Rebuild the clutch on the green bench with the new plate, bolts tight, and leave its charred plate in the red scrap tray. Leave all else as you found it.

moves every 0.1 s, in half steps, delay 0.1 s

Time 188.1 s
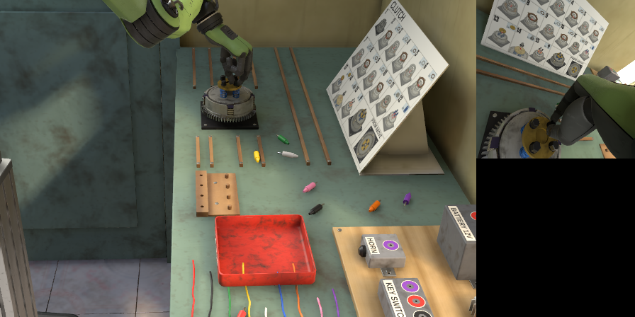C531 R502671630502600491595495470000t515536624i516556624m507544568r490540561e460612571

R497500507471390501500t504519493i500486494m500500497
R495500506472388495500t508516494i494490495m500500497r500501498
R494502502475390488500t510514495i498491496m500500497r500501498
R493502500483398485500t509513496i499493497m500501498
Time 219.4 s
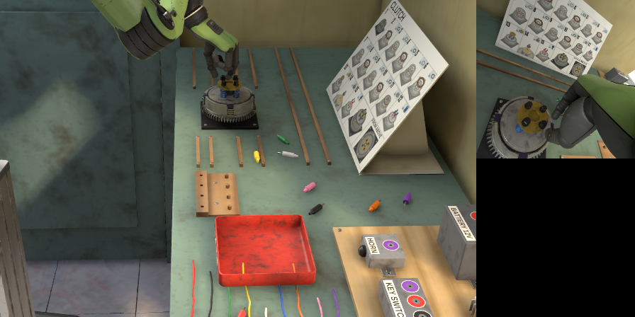C531 R493666628501600500595499470008t515530624i516563625m506544574r490540566e459614561

R503500532505510504500
R503502537505512504500
R504506534506510505500
R504510527505508504500
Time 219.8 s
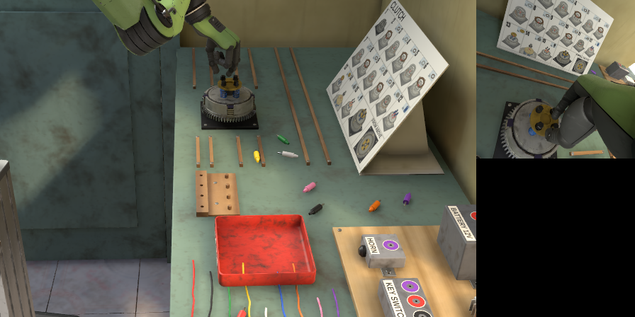C531 R494667635497600504593504463008t515530624i516563625m506544574r490540566e457615569

R502516513
R501518504502502503500
R500516500
R500510500
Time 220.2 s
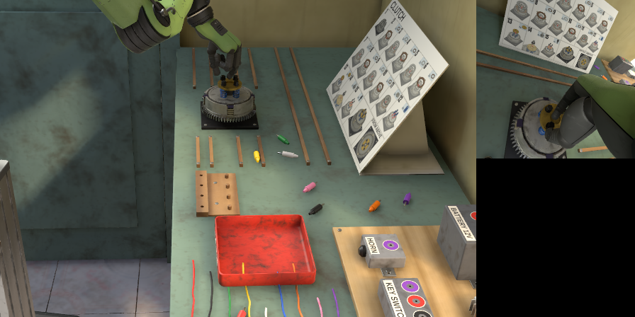C531 R494670637496600506592506461008t515530624i516563625m506544574r490540566e456615572

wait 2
R500500500
hold
Rt500503500i500497500
Rt500504500i500496500
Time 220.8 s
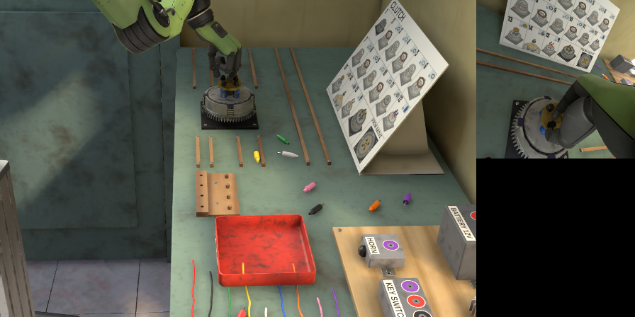C531 R494671637495600506592507461008t515531624i516563625m506544574r490540566e455616572

Ri500496500
R499500498500498500500i500497499
R499500498502496499500t501511497i502488496m500500498r500500498
R500500500502490499500t502520493i504481492m500500497r500500497
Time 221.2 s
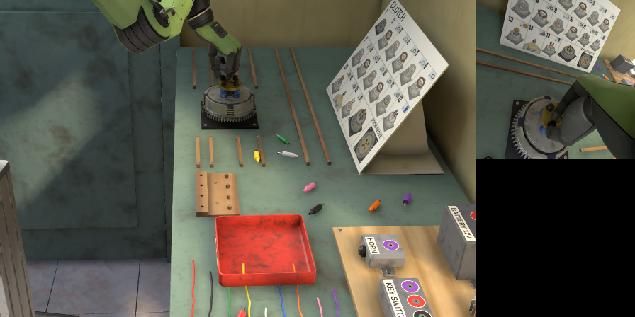C531 R494671637495600506592507462002t515534624i516558625m506544574r490540566e455616571

R500498500501478497500t502520492i504481492m500500497
R500498500499456496500i502483493m500500497r500500497
R499500503497434492500t504517494i499484494m500500497r500500497
R499500503489414488500t506515495i498486494m500500497
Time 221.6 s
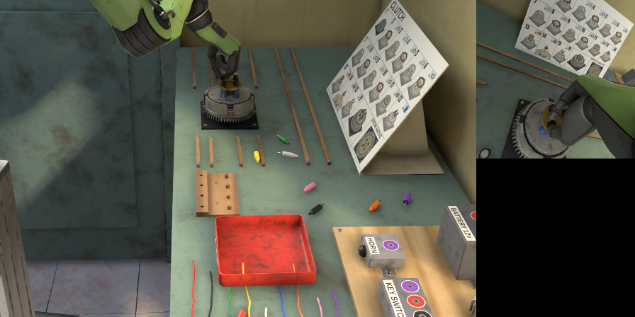C531 R494671637497600505599503490000t513537623i516556625m506544570r490540561e457615564

R497500502481400484500t506514496i502487495m500500497r500501497
R495500503474394479500t504511496i502490496m500500497
R493502505467394474500t502509497i501493497m500500497r500501497
R492502506466402472500t501507498i501495498m500500497
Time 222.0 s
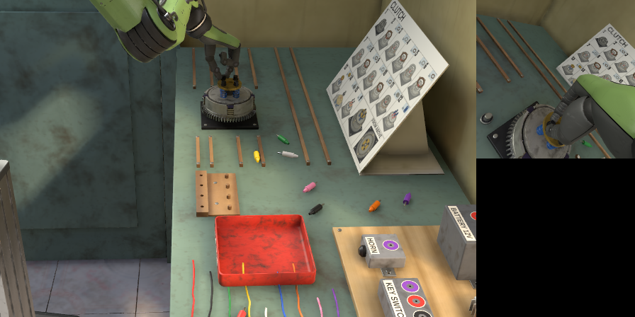C531 R494671637510599492586495551000t517536624i516556625m506544567r490541558e460613556

R492504503471414472500t500506498m500500497r500501498
R494504502478434476500t501509497i501492497m500501498
R496502501487454482500t501510497i501491497r500501499
R497502499494476492500t501511497i501490497m500501499
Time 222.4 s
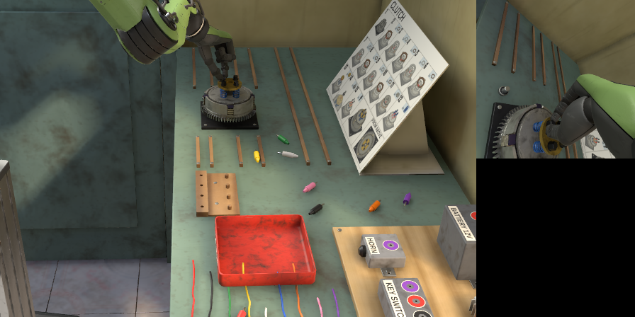C531 R494671637536592486542497590000t516536624i516557625m507545563r490542556e461611550

Rt501512496i502489496
hold
R501500502500500500500t501510497i502490497
Ri501491497
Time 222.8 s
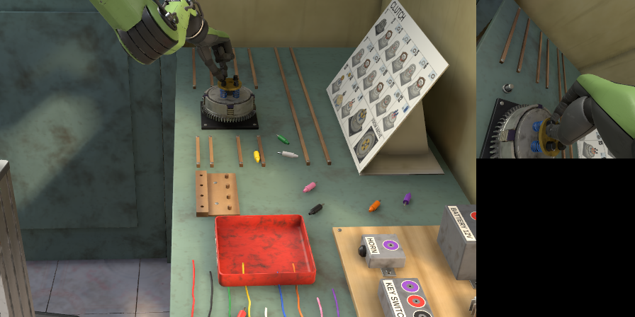C531 R493671637538592487539497592000t516536624i516557625m507545563r490543556e461611549

R500500500t501509497i501492497
Rt501507498i501494498
R500500500t501506498i501495498
R500498500m500500501
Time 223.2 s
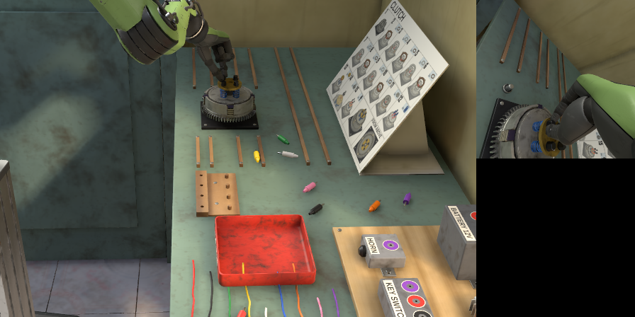C531 R493671637538592487539497592000t516536624i516557625m507545563r490543556e461611549

R500496500t500506498
Rt500508498i501492498
R500496500t500510497i501490497
Rt501511497
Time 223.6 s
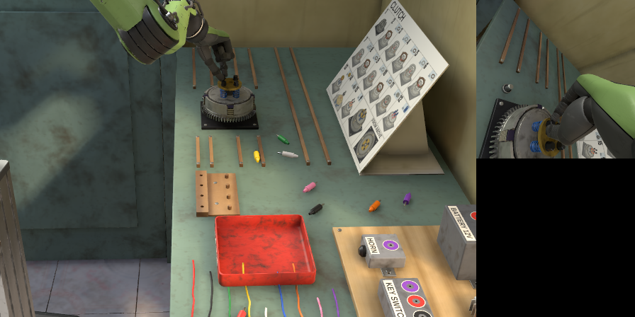C531 R493670637538592487539496592000t516536624i516557625m507545563r490543556e461611549

Rt501509497i501491497m500500499
R501500502500500500500t501507498i501493497
Rt501504499i501495499
R500502500t500502500i500498500m500500501
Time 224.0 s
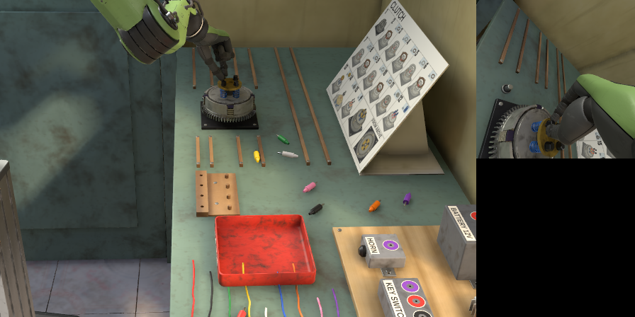C531 R494670638538591487539496592001t516536624i516557625m507545563r490543556e461611549

R500504500t500499500i500501500
R500504500t500498500i500502500
Rt500497499i500503499
R498496501i499503500
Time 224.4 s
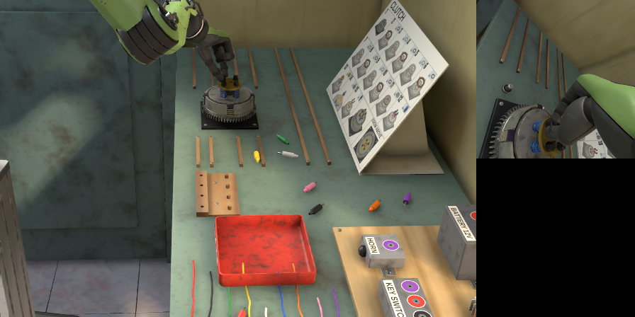C531 R494671638538592487539496592003t516533624i516559625m507545564r490543556e461611549

R498490501t500498500
R499486498i500503500m500500502r500498504
R501486497503504501500i500502500m500497505r500497506
R502486499506520505500t500499500m500499504r500498508
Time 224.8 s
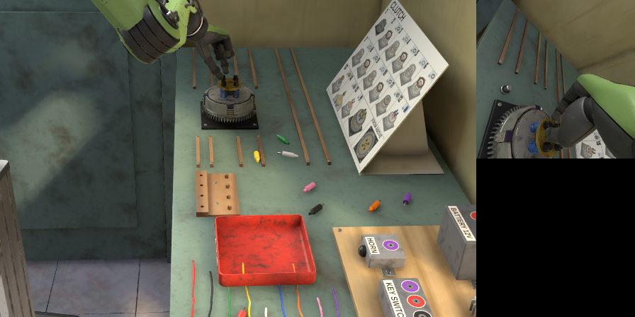C531 R493669637539591488539496592007t516531624i516562625m507545565r490541558e462610549

R506488501512542514500t499499500m500498505
R509492499520568522500m500499504r500500504
R513498494528588527500m500499504
R520498486530598526500
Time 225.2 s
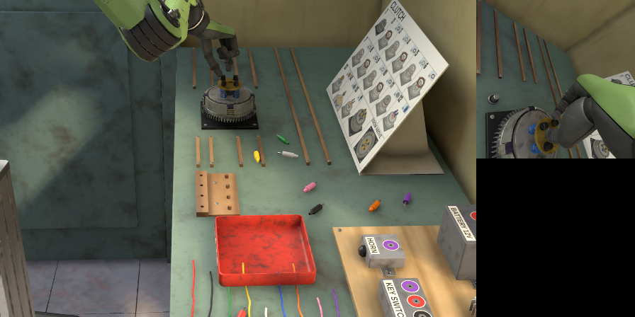C531 R494667637522597487570494571007t515530624i516563625m507542571r490540565e462610551

R524498481525602519500i500501500m499501502
R526498477519602514500
R524498478516602509500
R525498480511602505500m500501501
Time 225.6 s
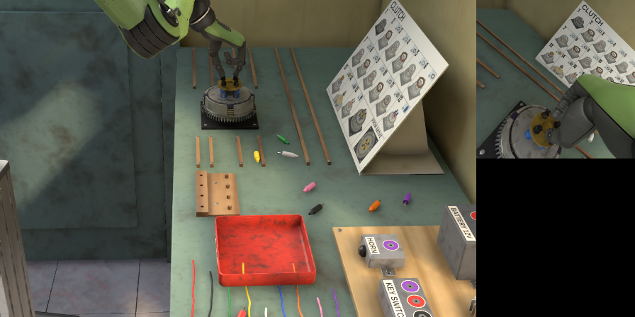C531 R498668634503600496600498506008t515530624i516564625m506543573r490540566e461612559

R521500481508604502500
R516504484506604498500
R509510489504600495500
R503514493503582493500
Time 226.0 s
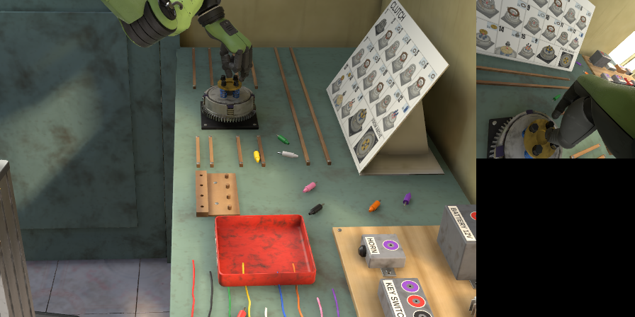C531 R502668631501600501578500437009t515530624i516564625m506544574r490540566e458613574

R499516496501560494500
R499510496499532496500
R501502497501512497500
hold
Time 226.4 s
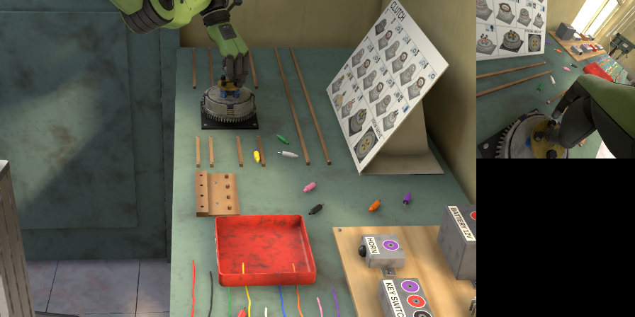C531 R502671630504600501550498413009t515530624i516564625m506544574r490540566e456611586

hold
Rt500503500i500497500
R500500500500498500500t500504500i500496500
Ri500496500
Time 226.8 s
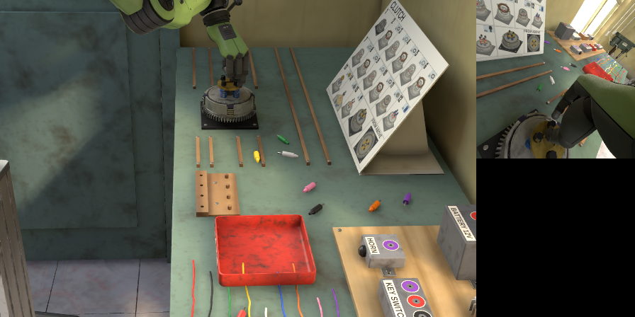C531 R502671630505600501550499413007t515531624i516563625m506544574r490540566e456611586

R500500500498496501500t500499500i500499500
R500500500499490503500t501507498i501492497m500500499r500500499
R500500500499480503500t500502500i500498500m500500501r500500501
R502498499501460504500t501507498i501493498m500500499r500500499
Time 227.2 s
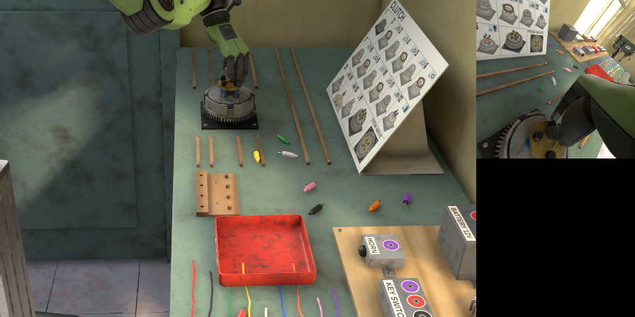C531 R502671630503600501554499416001t515535623i516558624m506544574r490540565e456612585

R502498499499438506500t502516494i503483493m500500497r500501498
R503500501496418505500t503524489i505475488r500500497
R501500502492406503500t502521491i504479490m500500497r500500497
R499498503487402502500t502521492i504481492m500500497r500500497
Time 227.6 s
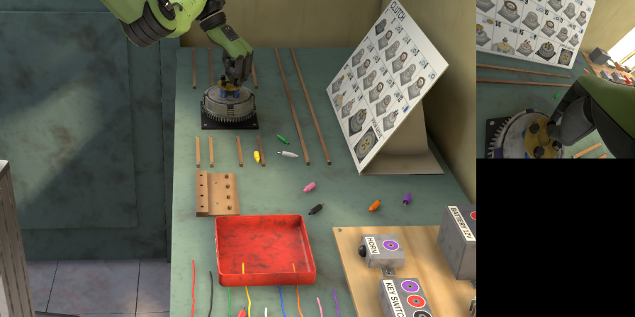C531 R502671630499600499591500458000t516536623i516556624m506544571r490540563e459613570

R499500506482400498500t501520493i503483493m500500497r500500497
R499500506478400496500t501518493i503484493m500500497r500500497
R495502503474400491500t502516494i503486494m500500497r500501497
R495502503472400488500t503513495i502488495m500500497r500501497
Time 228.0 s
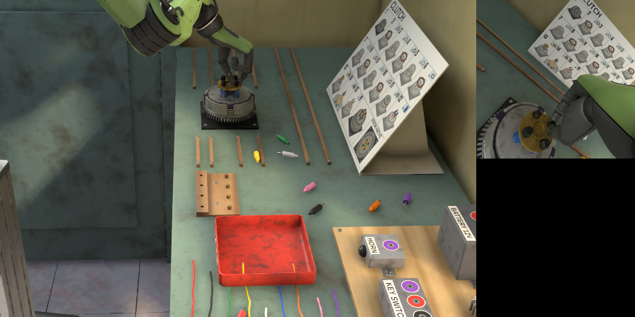C531 R502671630506599487598497519000t514536623i516556624m506544568r490540559e461612560

R494502502473402485500t503511496i502490496m500500497
R494502502476410480500m500500497r500501498
R493504500482420481500m500501498
R494504499489438484500t502513496i501489496m500501498r500501499
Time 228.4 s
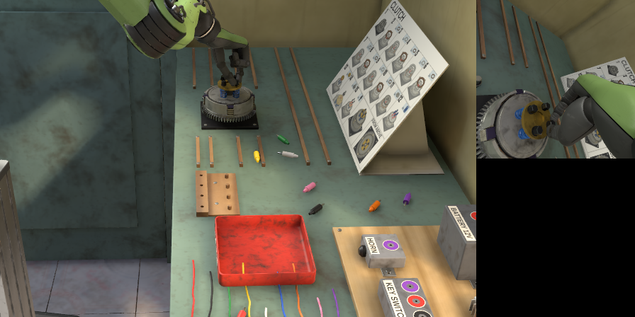C531 R502671630530593480564496577000t515536623i517556624m506544564r490542556e464608550

R496502498494458487500t502514496i501488496r500501499
R499502498495478493500t502515495i501487495
R500502500499492498500t502514495
Rt502512496i502488496
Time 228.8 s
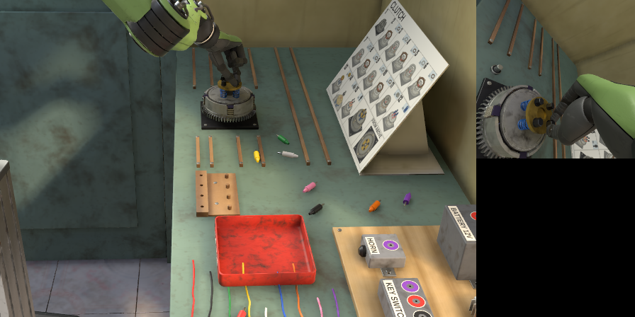C531 R502671630541590485541496591000t515536623i516557625m506545562r490543555e466605545

Rt502511496i502489496
Rt502510497i502490497
Rt501509497i501491497
R500500500t501508498i501492497
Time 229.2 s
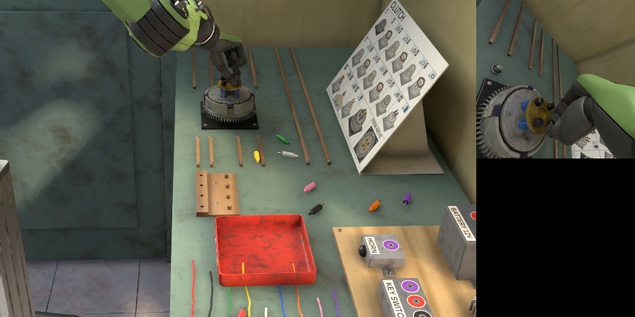C531 R502671630541590486541496591000t515536624i517557625m506545562r490543555e466605545

R500498500i501493497
Rt501507498i501494498
R500496500
R500496500i501493498
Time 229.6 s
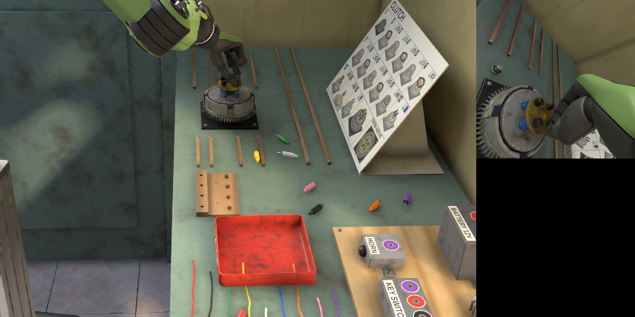C531 R502671630541590486541496591001t515535624i516557625m506545562r490543555e467605545

hold
R500498500500500500500
hold
hold
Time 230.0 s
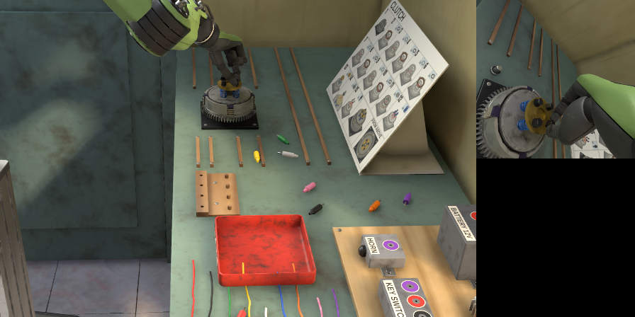C531 R502670631541590486541496591001t515536624i516557625m506545562r490543555e467605545

R500502500t500504499i500497499
R500504500t501500500i500499500
R500504500t500498500i500501500
Rt500497500i500503500
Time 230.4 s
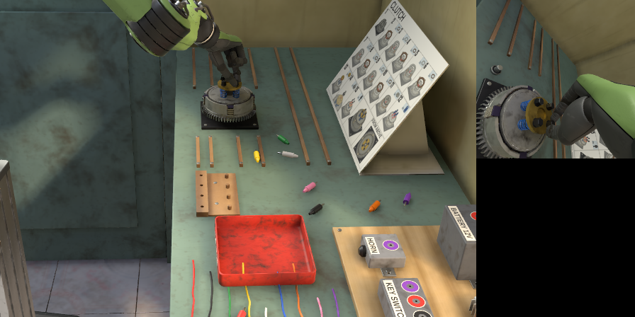C531 R502671630541590486541496591002t515535624i516558625m506545562r490543555e467605545

R500496500t500497500i500503500
R498490501
R498486501i499503500m500500502r500498504
R500486500500504500500t500499500m500498507r500497506
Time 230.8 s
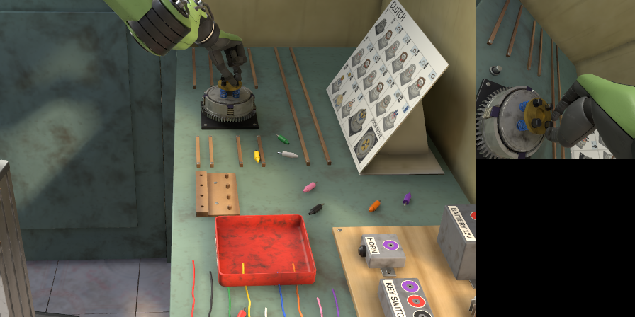C531 R501670631541590486541495591006t515532624i516561625m506545562r490543555e467604545

R503486501503522505500i499502500m500499505r500498508
R504488502508546512500m500499507
R501492502518574519500m500500505r500500504
R497496499526596523500t500499500m500500505
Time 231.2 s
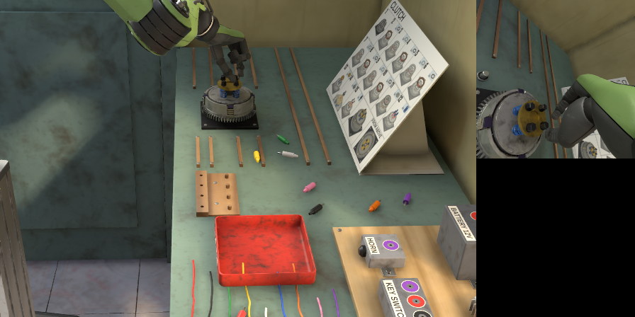C531 R502667630533593481560495579007t515531624i515563625m507543570r490540564e467605547

R491498497533606523500r500500502
R484498494535608519500m500500502
R482498491534610513500
R480500492528612509500
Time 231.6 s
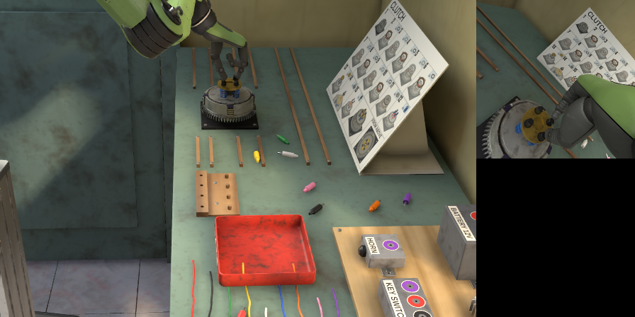C531 R498667630503600493600497505008t515530624i515563625m507543574r490540566e461612558

R483504493521612505500
R487510495516608501500
R492516498510590498500
R496516498505566497500
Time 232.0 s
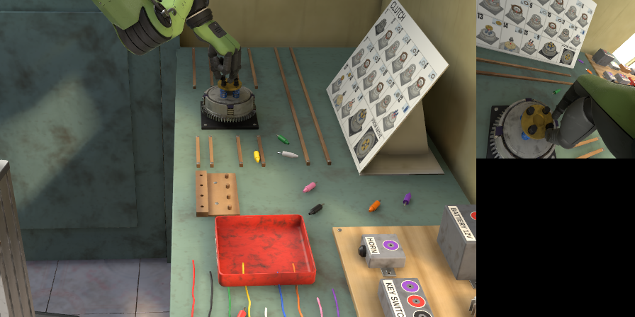C531 R494670630501600505577502436008t515530624i515563625m507543574r490540566e455615572

R499510496501536497500
hold
hold
hold
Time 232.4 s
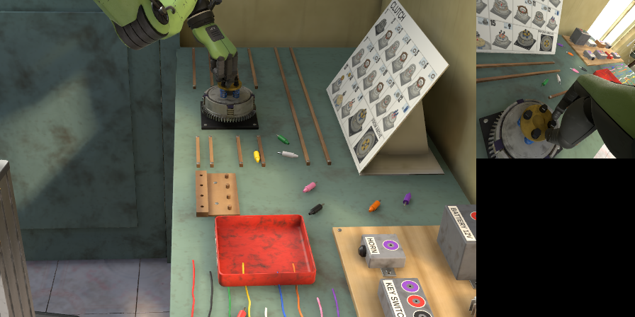C531 R494671629503600505566502424008t515530624i515563625m507543574r490540566e454615576

Rt500503500i500496500
Rt500504500
hold
R500500500500496500500t500499500
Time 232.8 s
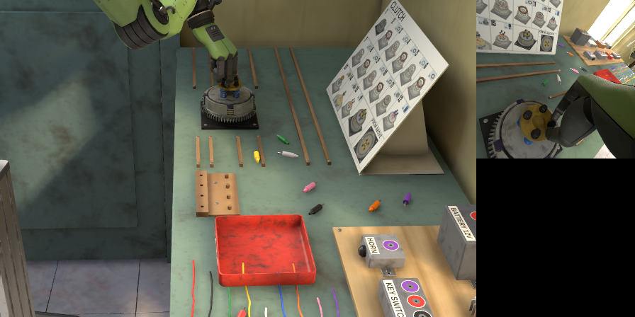C531 R494671629503600505566502425004t515533624i516560625m507543574r490540566e454615576

R500500500500488500500t500506499i501493498m500500499r500500499
R500500500499476503500t500502500i500499500m499500500r500500501
R500498500498456504500t500506498i501494498m500500499r500500499
R503498501495434503500t501512496i502488495m500500497r500500497
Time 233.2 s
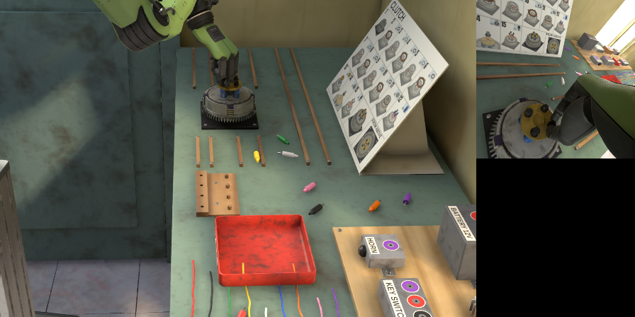C531 R494671629501600505574502433001t515534624i516558625m506543574r490540566e455616574

R503500501492412503500t502514495i503485494
R499500503487396499500m500500497r500500497
R498500504484390494500t502515495i503486495m500500497r500500497
R496500505479390490500m500500497
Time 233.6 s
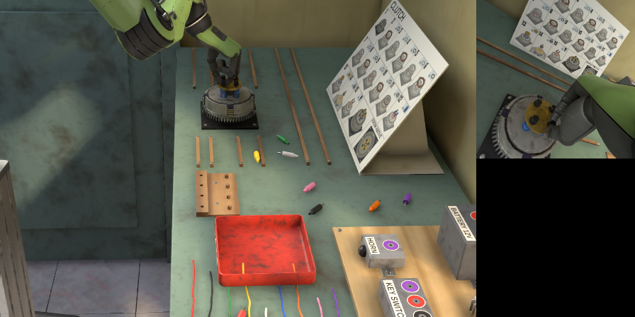C531 R495671629500600497600500492000t515536623i517556624m506544570r490540562e458614561

R495502506474390487500m500500497r500500497
R493502505472392481500t502513496i500487495m500500497r500501497
R492502503472400478500t502511496i500489495m500500497
R494502502477410477500t502510497i500490496m500500497r500501498
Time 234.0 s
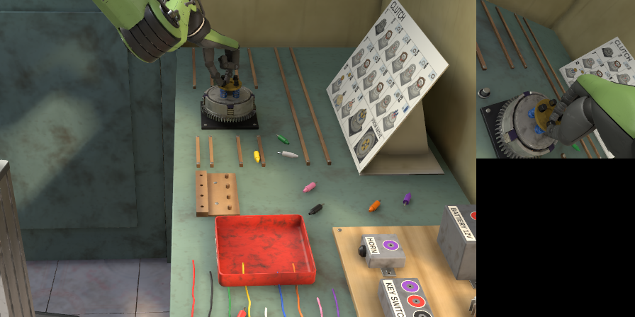C531 R494671630522596484570496571000t515536624i517556625m506544566r490541558e463609547

R494502499484432480500t502509497i501491497r500501498
R494502499490454485500i501492497m500501498
R497502499494476492500r500501499
Rr500501499
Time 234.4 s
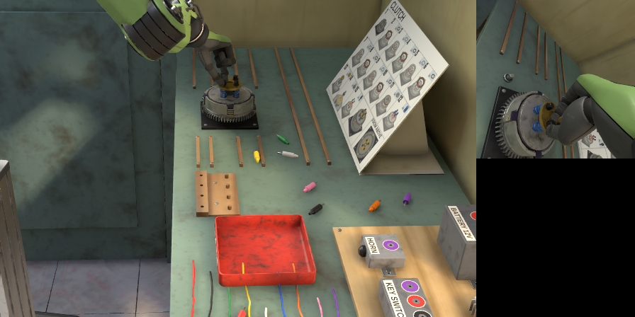C531 R494671630538592487540497591000t516536624i517557625m507544564r490542556e465606543

hold
hold
hold
R500498500i501490497
R500496500
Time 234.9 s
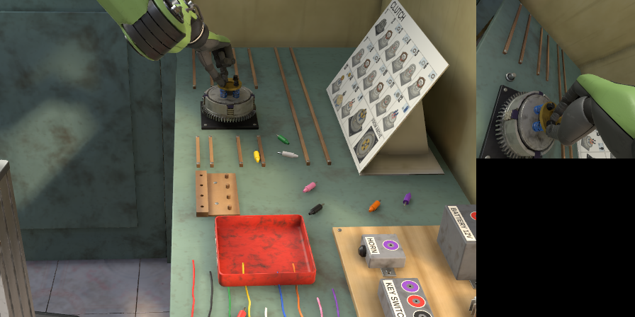C531 R494671630538592487539497592000t516536624i516557625m507545563r490543556e465606542

R500496500
R500496500
Rt500508498i501492497
Rt500507498i501493497
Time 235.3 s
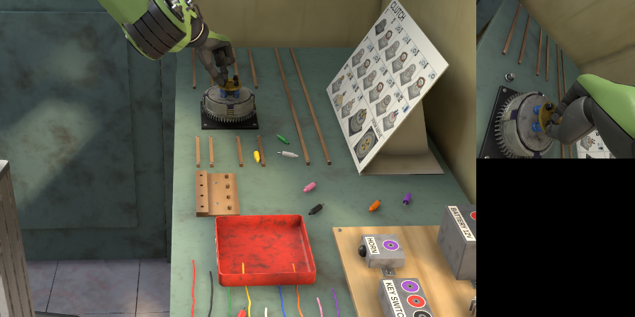C531 R494670630538591487539497592000t516535624i516556625m507545563r490543556e465606542

Rt500506499i501494498
Rt500505499i501495499
R500502500t500502500i500498500
R500506500t500499500i500501500
